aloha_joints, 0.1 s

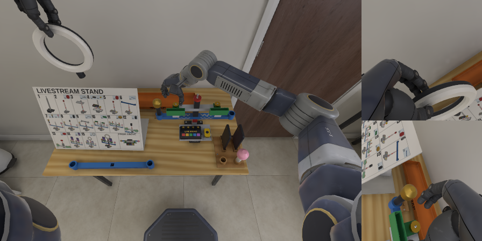R joints 18 72 -80 75 67 -58 5, 568 32 298, -1 -1 -100, 64 77 -1, 63, tips 14 8 124, 24 85 126, 7 86 126, -10 40 66, -21 39 60. L joints 55 97 -52 71 74 -92 14, 577 363 578, 0 0 -100, -100 -1 0, 16, tips 15 -30 125, 24 -60 126, 6 -61 125, -10 -43 56, -22 -42 51. Torso joints 714. Base. Head 0 55. Camera 107 1 804, 57 0 -82, 0 -100 0
[0.958, 1.701, -0.915, 1.244, 1.294, -1.606, 0.240, 0.17, 0.015, -0.030, 0.125, 0.024, -0.060, 0.126, 0.006, -0.061, 0.125, -0.010, -0.043, 0.056, -0.022, -0.042, 0.051, 0.317, 1.252, -1.390, 1.302, 1.166, -1.013, 0.081, 0.65, 0.014, 0.008, 0.124, 0.024, 0.085, 0.126, 0.007, 0.086, 0.126, -0.010, 0.040, 0.066, -0.021, 0.039, 0.060, 0.714, 0.000, 0.000, 0.000, -0.001, 0.963]

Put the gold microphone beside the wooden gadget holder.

[0.958, 1.703, -0.914, 1.243, 1.296, -1.607, 0.240, 0.01, 0.019, -0.058, 0.114, 0.020, -0.041, 0.118, 0.005, -0.051, 0.121, -0.010, -0.043, 0.056, -0.021, -0.042, 0.051, 0.147, 1.252, -1.404, 1.145, 1.035, -0.962, 0.289, 0.65, 0.015, 0.008, 0.124, 0.024, 0.086, 0.126, 0.007, 0.086, 0.126, -0.010, 0.040, 0.066, -0.021, 0.039, 0.060, 0.713, 0.000, 0.000, 0.000, -0.001, 0.963]
